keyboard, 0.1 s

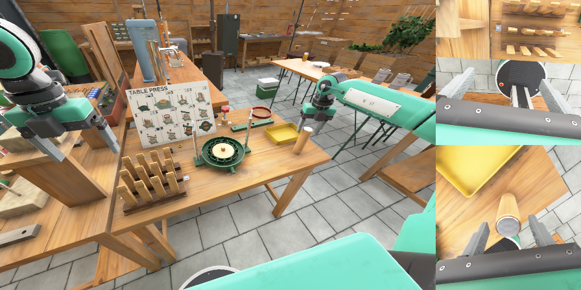R 411 395 538, 0 100 0, 98 0 -18, 67. L -311 244 246, 0 100 0, 97 0 24, 110. Base. Camera 541, 0 67 74, 100 0 0

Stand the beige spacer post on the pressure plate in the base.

R> f6
